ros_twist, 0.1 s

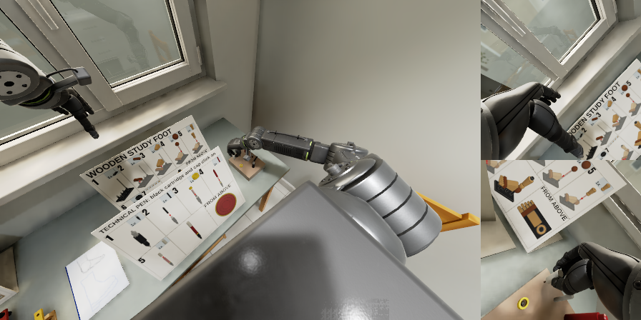R 505 -294 79, 8 -1 -100, 89 45 6, 6, tips 12 30 104, 20 50 105, 5 47 104, -9 36 47, -18 35 42. L 564 75 442, 0 0 -100, -100 0 0, 81, tips 13 10 103, 18 -89 104, 3 -90 105, -11 -90 102, -24 -88 86. Base. Head -36 55. Camera 112 -44 710, 46 -34 -82, -59 -81 0

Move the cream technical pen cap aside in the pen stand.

right_twist: {linear: {x: 0.011, y: -0.009, z: -0.020}, angular: {x: 0.21, y: 0.28, z: 0.00}}
right_gripper: {position: 0.000}
right_thumb: {thumb_x: 0.000, thumb_y: 0.000, thumb_z: 0.000}
right_index: {index_x: 0.000, index_y: 0.000, index_z: 0.000}
right_middle: {middle_x: 0.000, middle_y: 0.000, middle_z: 0.000}
right_ring: {ring_x: 0.000, ring_y: 0.000, ring_z: 0.000}
right_little: {little_x: 0.000, little_y: 0.000, little_z: 0.000}
left_twist: {linear: {x: 0.000, y: 0.000, z: 0.000}, angular: {x: 0.00, y: 0.00, z: 0.00}}
left_gripper: {position: 0.081}
left_thumb: {thumb_x: 0.000, thumb_y: 0.000, thumb_z: 0.000}
left_index: {index_x: 0.000, index_y: 0.000, index_z: 0.000}
left_middle: {middle_x: 0.000, middle_y: 0.000, middle_z: 0.000}
left_ring: {ring_x: 0.000, ring_y: 0.000, ring_z: 0.000}
left_little: {little_x: 0.000, little_y: 0.000, little_z: 0.000}
cmd_vel: {linear: {x: 0.000, y: 0.000}, angular: {z: 0.00}}
head: {pan: 0.00, tilt: 0.00}
